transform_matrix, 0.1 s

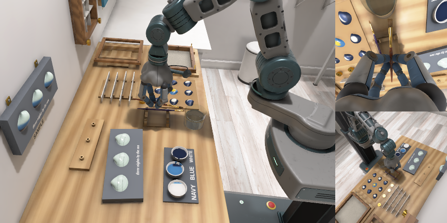R 553 -114 93, 0 0 -100, 80 59 0, 13, tips 0 -15 157, 16 0 158, 0 17 157, -15 0 157. Base. Camera 502 620 670, 1 -77 -64, -99 -7 8
matrix: -0.594 0.805 -0.004 0.553 0.805 0.594 -0.002 -0.114 0.001 -0.004 -1.000 0.093; gripper: 0.013; thumb: 0.000 -0.015 0.157; index: 0.016 0.000 0.158; middle: 0.000 0.017 0.157; ring: -0.015 0.000 0.157
base: 0.000 0.000 0.000

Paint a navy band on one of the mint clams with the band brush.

matrix: -0.594 0.804 -0.004 0.553 0.804 0.594 -0.002 -0.113 0.000 -0.004 -1.000 0.093; gripper: 0.000; thumb: 0.000 -0.008 0.153; index: 0.003 0.000 0.152; middle: 0.000 0.006 0.152; ring: -0.003 0.000 0.152
base: -0.007 0.000 0.000
